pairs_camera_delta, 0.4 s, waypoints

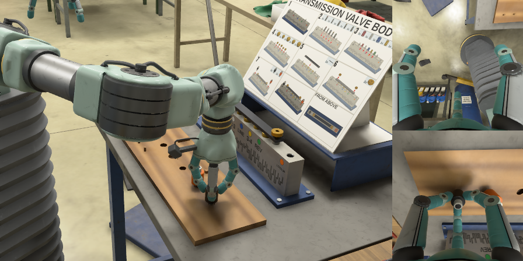R 35 126 1019, -4 88 47, 9 -47 88, 22, tips 0 -19 146, 18 10 146, -16 9 146. L -382 -336 1358, -4 88 47, 79 32 -52, 142, tips 0 82 147, 71 -41 147, -71 -41 147. Base. Camera 644, 4 -88 -48

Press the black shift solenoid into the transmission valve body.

R: position x=+1 y=-44 z=-6 grip=-15 thumb thumb_x=+0 thumb_y=+13 thumb_z=-7 index index_x=-17 index_y=-10 index_z=-10 middle middle_x=+18 middle_y=-10 middle_z=-11 | L: position x=+0 y=+0 z=+0 rotation rx=+0.0 ry=+0.0 rz=+0.0
